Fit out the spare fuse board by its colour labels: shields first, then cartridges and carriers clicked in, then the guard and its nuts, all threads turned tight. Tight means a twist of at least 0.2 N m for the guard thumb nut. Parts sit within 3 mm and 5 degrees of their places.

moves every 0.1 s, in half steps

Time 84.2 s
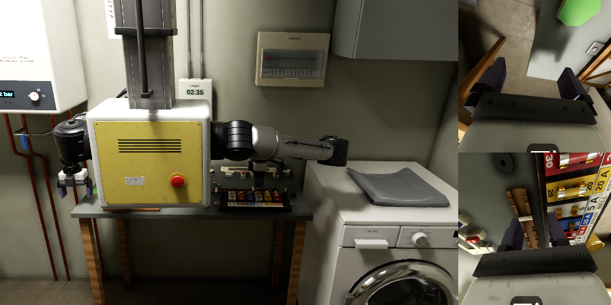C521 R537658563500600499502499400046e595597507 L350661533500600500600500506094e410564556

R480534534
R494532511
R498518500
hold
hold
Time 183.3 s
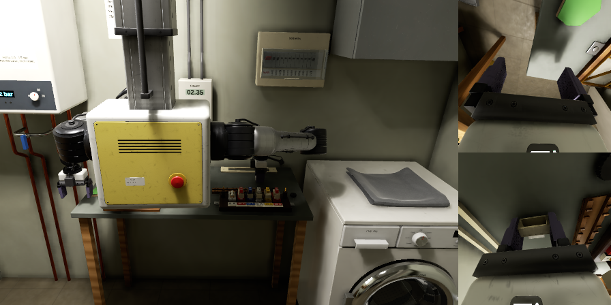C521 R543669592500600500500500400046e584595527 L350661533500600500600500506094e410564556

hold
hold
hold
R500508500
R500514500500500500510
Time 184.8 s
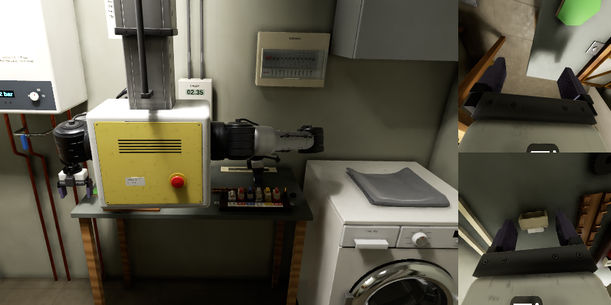C521 R542668592512599500501500400070e582594530 L350661533500600500600500506094e410564556

R496482501501500461500
R496486501501500461486
R498490500499500462500
R496490501499500465500
R496492501501500473500
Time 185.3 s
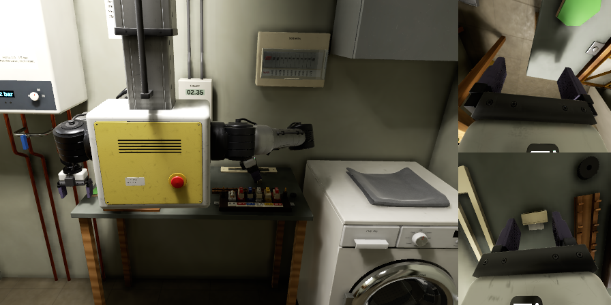C521 R541664592548588501501500400056e574594538 L350661533500600500600500506094e410564556

R498494500501500482500
hold
hold
hold
R502514500
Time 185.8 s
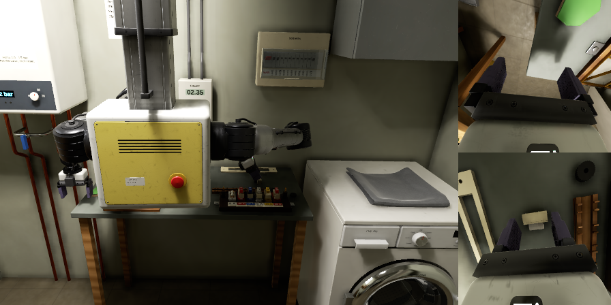C521 R541663592553585501501500400056e572594540 L350661533500600500600500506094e410564556

R502528500
R500530500
R498524500
hold
R502504500
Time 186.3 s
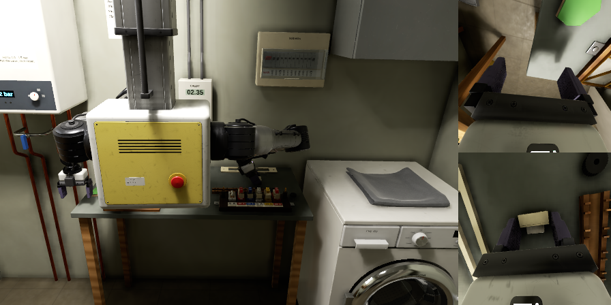C521 R541669592553585501501500400056e571597540 L350661533500600500600500506094e410564556

hold
R500500500500500498480
hold
R500500500500500500500
hold
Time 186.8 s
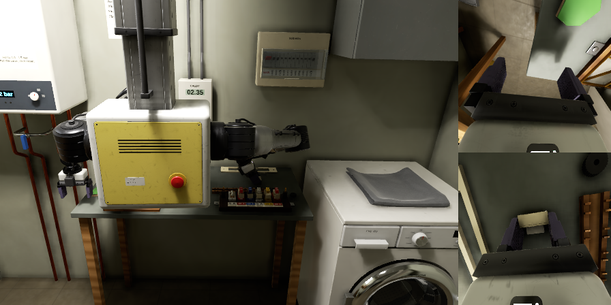C521 R541669592553585501501500400046e571597541 L350661533500600500600500506094e410564556

hold
hold
R498490498499500504500
R494472499500500510500e515476493
R489466498500500520500
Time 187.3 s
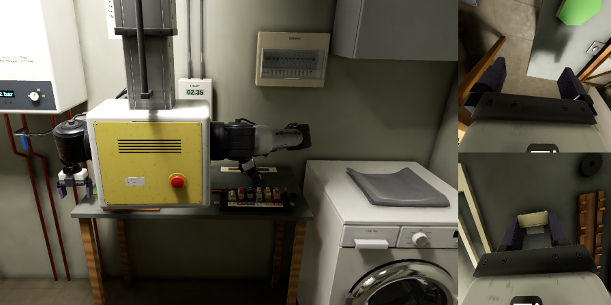C521 R540665592549587501501500400045e572595540 L350661533500600500600500506094e410564556

R483474497500500531500
R479486496499500537500
R477492496499500539500
R479496496499500539500
R479498496501500538500
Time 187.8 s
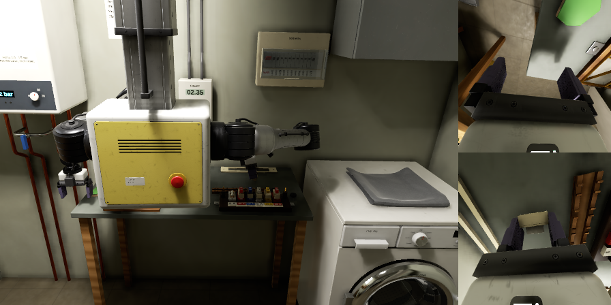C521 R535662591516599500501500400045e579593534 L350661533500600500600500506094e410564556

R477500496501500538500
R479500496499500539500
R477500496500500541500
R479500496500502541500
R479500496499502539500
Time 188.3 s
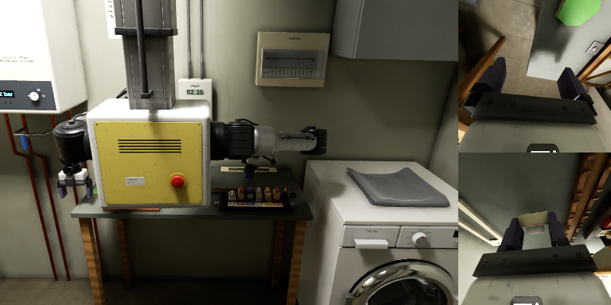C521 R529662589480598500501500400045e584594527 L350661533500600500600500506094e410564556

R479498496499500539500
R477498496501500538500
R479498496501500538500
R479496496499500539500
R479496496499500539500
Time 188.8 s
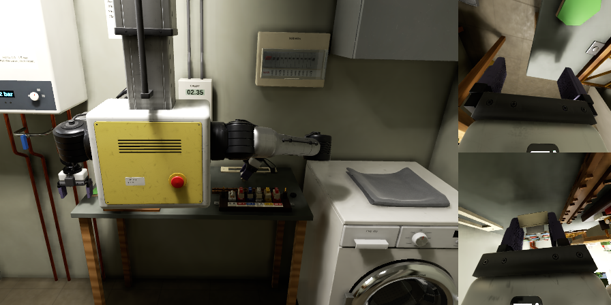C521 R523662588450586499501500400045e587598522 L350661533500600500600500506094e410564556

R479498496501500538500
R479498496501500538500
R478502494499500539500
R479506496499500539500
R483514497501500535500
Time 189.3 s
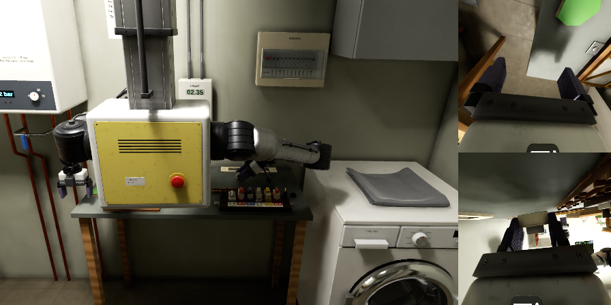C521 R517662587421561499501500400045e587606518 L350661533500600500600500506094e410564556

R487524496501500524500
R493524497499500515500
hold
hold
R500500500
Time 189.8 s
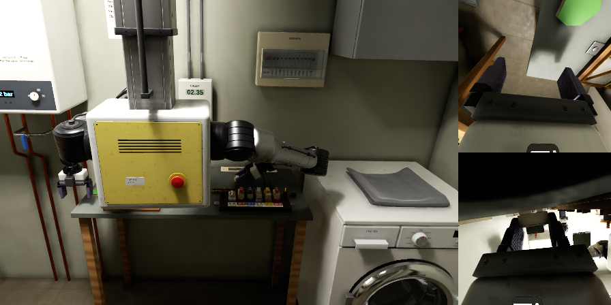C521 R516665587415553499501500400045e585611517 L350661533500600500600500506094e410564556

hold
R500504500
R500512500
R500514500500500500510
Re499498504
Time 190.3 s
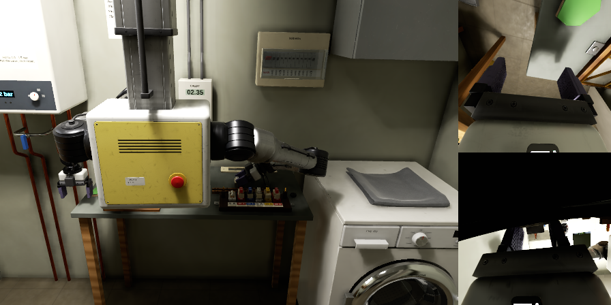C521 R516667587415553499501500400045e584612518 L350661533500600500600500506094e410564556

hold
hold
hold
hold
R500496500501500496514
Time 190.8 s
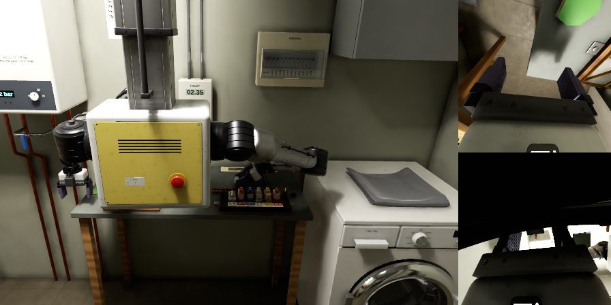C521 R516668587415553499501500400055e584611518 L350661533500600500600500506094e410564556

R500490500502500487500
R500484500500500480500
R500478500498500470500
R500478502499500465500
R500484502501500463500
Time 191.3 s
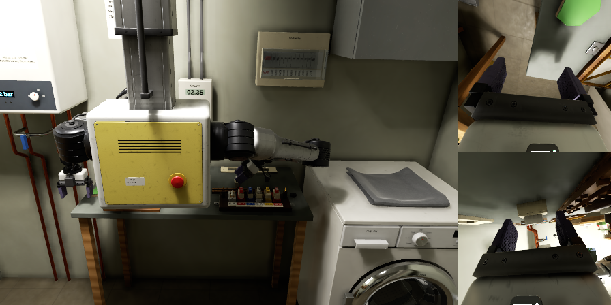C521 R516663587431572499501500400069e586604520 L350661533500600500600500506094e410564556

R500490500501500461500
R500494500501500461500
R500496500499500464500
R500498500499500464500
R500498500501500461500
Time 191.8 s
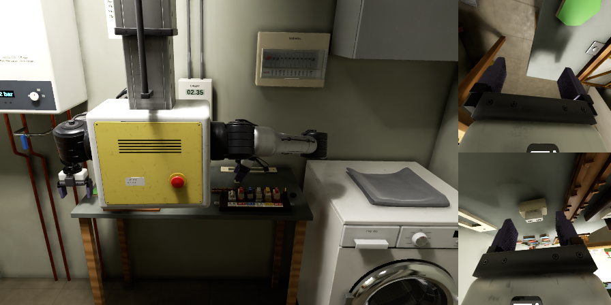C521 R516662587460592500501500400069e584597525 L350661533500600500600500506094e410564556

R500498500501500461500
R500498500499500464500
R500496500499498464500e474484536
R500496500499498465470
R500496500501500471500
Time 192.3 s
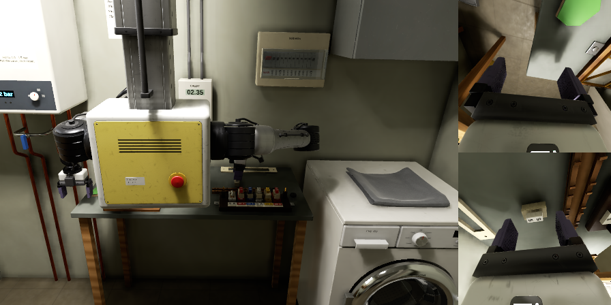C521 R516661587490599500501500400069e579593534 L350661533500600500600500506094e410564556

R502498500500500480500
R502498500500500488500
hold
hold
hold
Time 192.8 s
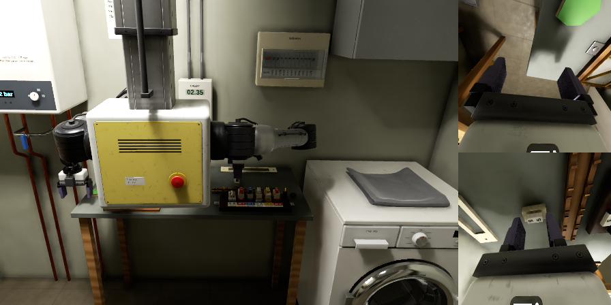C521 R516661587500600500501500400039e577593536 L350661533500600500600500506094e410564556

R498514500
R498528500
R498530498
R498522500
R500512500
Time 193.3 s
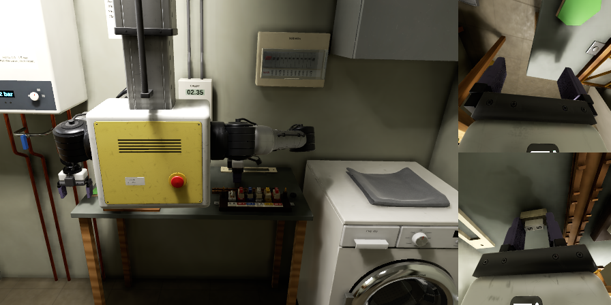C521 R516667587500600500501500400039e575595537 L350661533500600500600500506094e410564556

hold
hold
R500500500500502500480
hold
hold
hold
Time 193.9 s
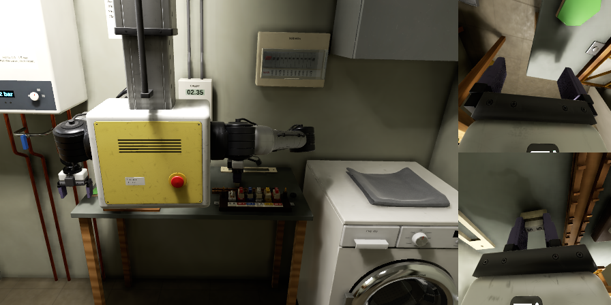C521 R516667587500600500500500400029e575596537 L350661533500600500600500506094e410564556

hold
hold
R500494500
R500474500
R499450496
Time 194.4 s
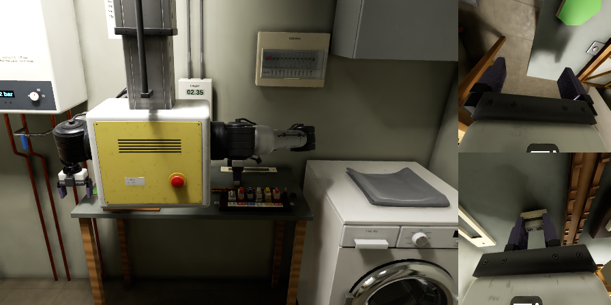C521 R516663587500600500500500400029e576595536 L350661533500600500600500506094e410564556

R498432478
R493428454
R490450425
R484478405e529486470
R482496396e525494471
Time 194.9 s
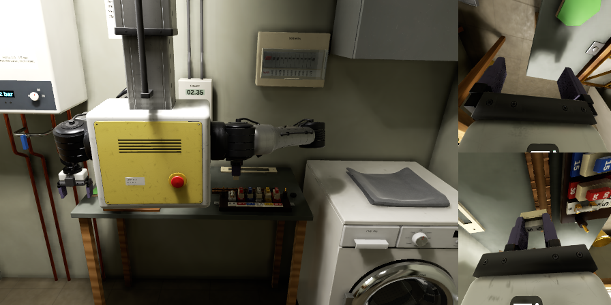C521 R513650569500600501500501400029e583589531 L350662533500600500600500506094e409564556

R482498396e521502472
R484502395e517504474
R485506403
R489516433498498500500
R494526467
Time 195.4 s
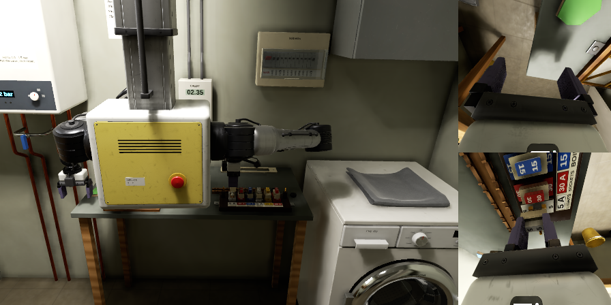C521 R510652546500600500501500400029e587590524 L350661533500600500600500506094e410564556

R498520488
R499508496
hold
hold
R498502500
R498504500
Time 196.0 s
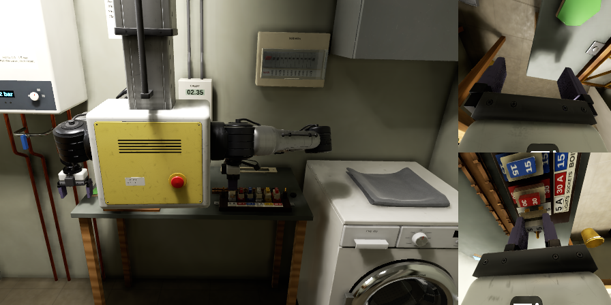C521 R510654545500600500501500400029e587592524 L350661533500600500600500506094e410564556

R500508500
R500510500
R500512500
R498512502
hold
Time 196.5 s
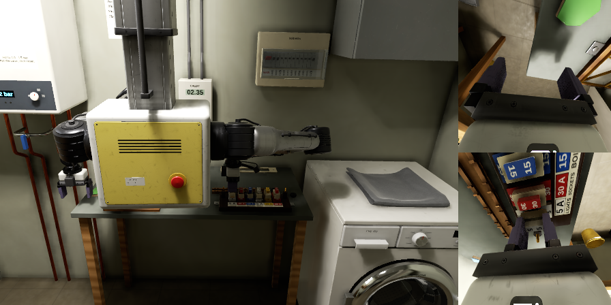C521 R509657546500600500501500400029e586593525 L350661533500600500600500506094e410564556

R500502500
hold
hold
R500508500
R500514500
R500518500
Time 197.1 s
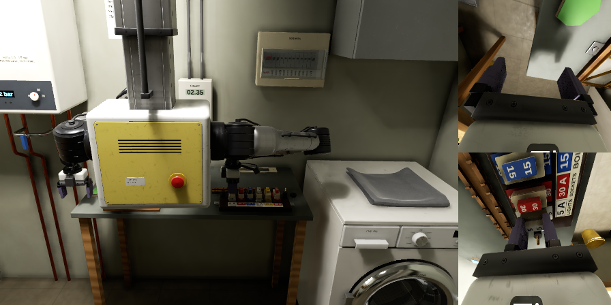C521 R509658546500600500501500400029e586594525 L350661533500600500600500506094e410564556

R500524498
R500530498
R500532498
hold
R500528498
R500516498
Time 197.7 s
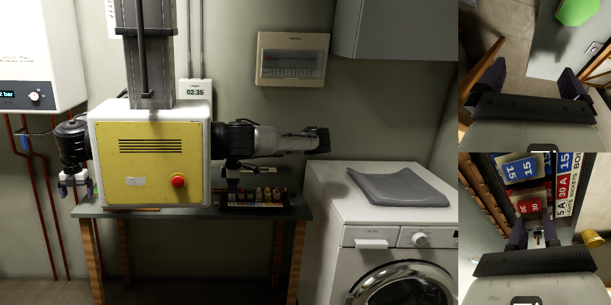C521 R509659545499600500501500400029e586594525 L350662534500600500600500506094e410565556

R500502500
R500498500
R500496500
hold
hold
hold
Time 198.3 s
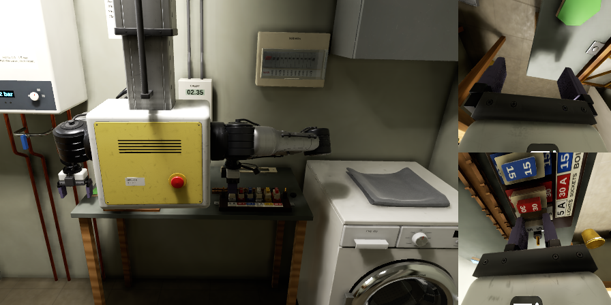C521 R509659545500600500501500400029e586594524 L350661533500600500600500506094e410564556

R500496500500500500510
R500496500500500500509
hold
hold
hold
hold
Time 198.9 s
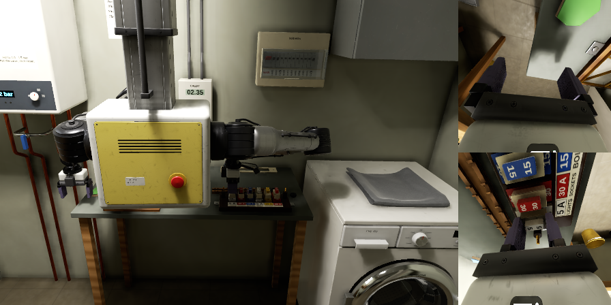C521 R509658545500600500501500400038e586594524 L350661533500600500600500506094e410564556

R501488504
R502466510
R506460533500500500540
R514478573500500500540
R519494600500502500540e486484523
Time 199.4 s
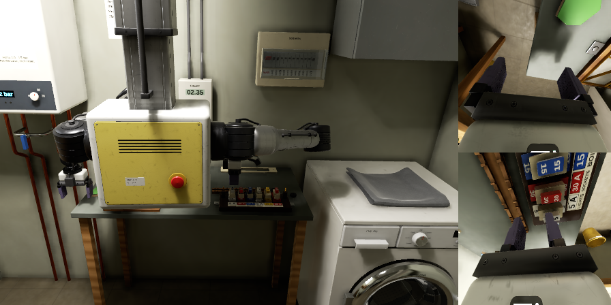C521 R512652556500600500501500400038e586591525 L350661533500600500600500506094e410564556

R519498608500500500540
R521500608500500500540
R521502608502500500539
R521500608
R519500608
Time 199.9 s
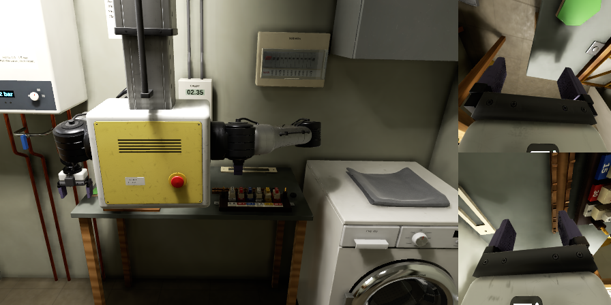C521 R516652582500600500501500400077e580589534 L350661533500600500600500506094e410564556

R519502610
R521506608
R520512606e448502547
R520522604
R518536594
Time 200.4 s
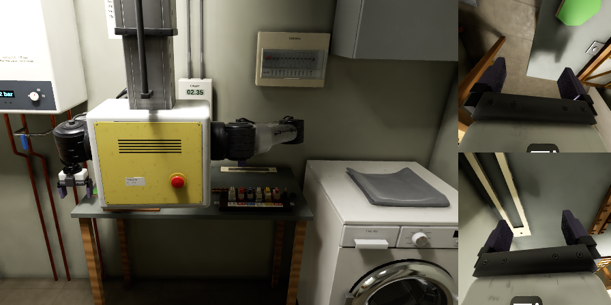C521 R522655614499600500501500400089e566591546 L350661533500600500600500506094e410564556

R512550575
R508556549
R505552524
R503538507
R502520502
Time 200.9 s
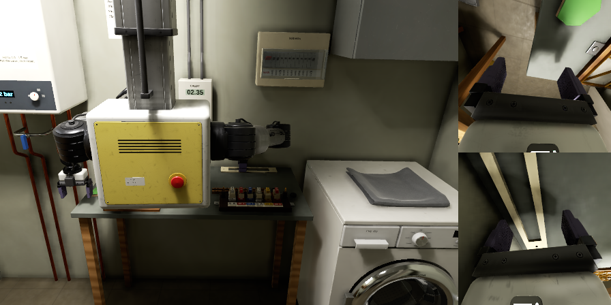C521 R524667623500600500501500400089e555597551 L350661533500600500600500506094e410564556

hold
hold
hold
R498512498
R498522498
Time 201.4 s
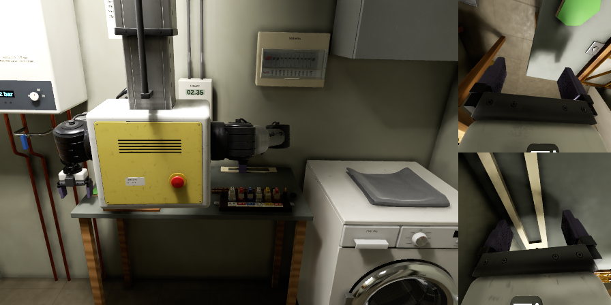C521 R523669623500600500501500400089e554598551 L350661533500600500600500506094e410564556

R498522498
R498516500
R500510500
hold
hold
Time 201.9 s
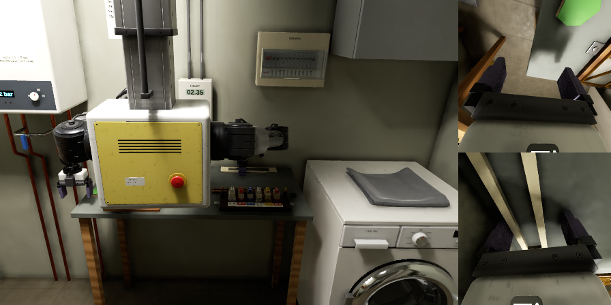C521 R523672623500600500501500400089e553600551 L350661533500600500600500506094e410564556

R500500500498500500464
hold
R500498500500500500500
hold
R500500500
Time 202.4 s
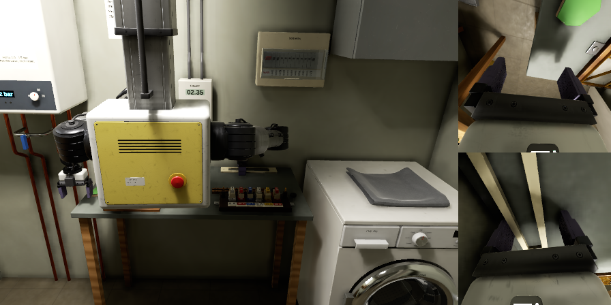C521 R523672623500600500501500400082e553600551 L350661533500600500600500506094e410564556

hold
hold
hold
hold
hold
R500496500500500500495
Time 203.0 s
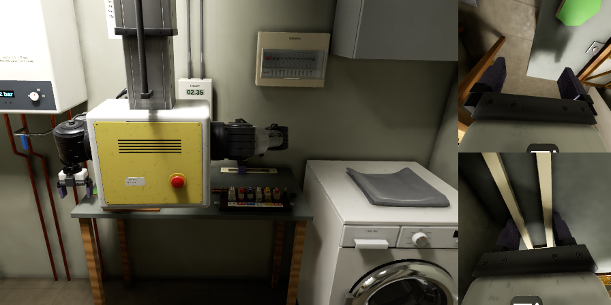C521 R523672623500600500501500400057e553600552 L350661533500600500600500506094e410564556

R500476498
R501450494
R502428479
R502422457
R502436428
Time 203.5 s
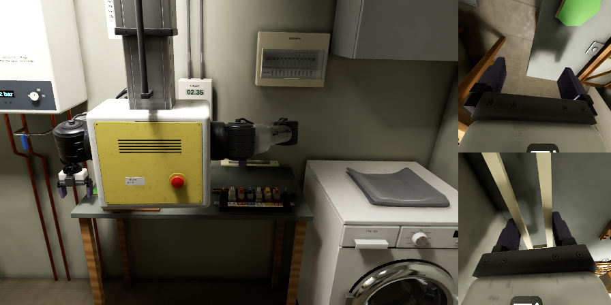C521 R523656616500600501501501400057e561593548 L350661533500600500600500506094e410564556

R501458408
R501478398
R500488396
R500496394e553486449
R500500394
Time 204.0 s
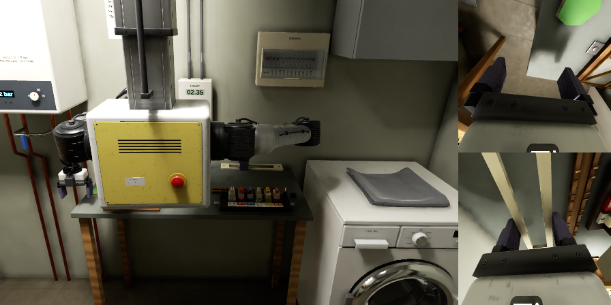C521 R523652589500600501501501400057e579588535 L350661533500600500600500506094e410564556

R500500394
R500502394
R500502394
R500502394
R500500394
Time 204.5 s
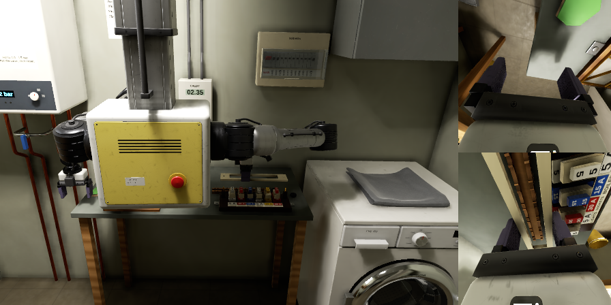C521 R524652564500600501501501400057e590587520 L350661533500600500600500506094e410564556

R501502400
R501504420
R500506445
R499504474
hold
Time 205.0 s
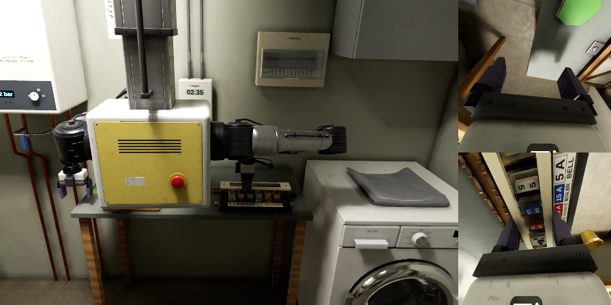C521 R524653546500600500501500400057e595587511 L350661533500600500600500506094e410564556

R500500498
R500500500
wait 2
R498502500
R498506500
R498510500
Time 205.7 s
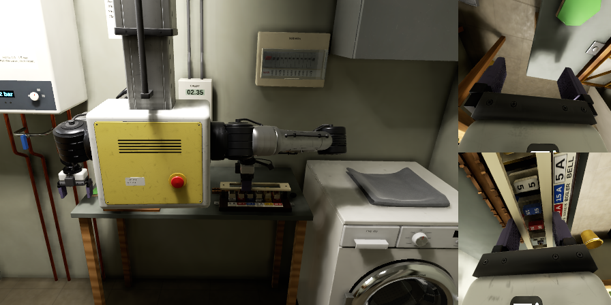C521 R524653546500600500501500400057e595588511 L350661533500600500600500506094e410564556

R500512500
R500512500
R500508500
hold
hold
